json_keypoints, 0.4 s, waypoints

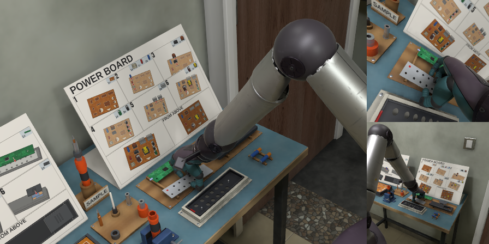R 549 285 11, -1 5 -100, 96 28 0, 21, tips 16 21 106, 17 70 107, 6 44 72, -10 40 64, -21 40 58. Camera -313 596 903, 75 -28 -60, -41 -91 -9
{"arm": {"points": [549.9, 279.1, 130.9, 528.8, 278.7, 11.0, 568.3, 290.4, 11.1], "thumb": [16.4, 20.6, 106.5], "index": [16.9, 70.0, 107.1], "middle": [6.3, 43.6, 72.0], "ring": [-9.8, 40.4, 64.4], "little": [-21.0, 39.6, 58.1]}}

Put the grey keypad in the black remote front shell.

{"arm": {"points": [550.2, 279.1, 143.1, 530.4, 279.0, 23.2, 567.5, 289.9, 23.3], "thumb": [16.4, 22.0, 105.5], "index": [16.8, 68.3, 106.7], "middle": [6.3, 43.5, 69.8], "ring": [-9.8, 41.4, 61.9], "little": [-21.0, 39.7, 55.7]}}
